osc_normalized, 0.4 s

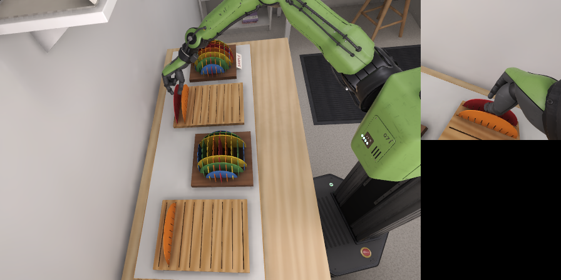R 603 -469 134, 14 29 -95, 96 -28 5, 4, tips 15 33 125, 15 61 126, 6 43 74, -10 41 66. Base. Camera 506 246 843, 1 -54 -84, -97 20 -15

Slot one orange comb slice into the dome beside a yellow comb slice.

[0.000, 0.006, 0.005, 0.000, 0.000, -0.007, 0.91, 0.000, 0.000, 0.000, 0.000, 0.000, 0.000, 0.000, 0.000, 0.000, 0.000, 0.000, 0.000, 0.000, 0.000, -0.088]
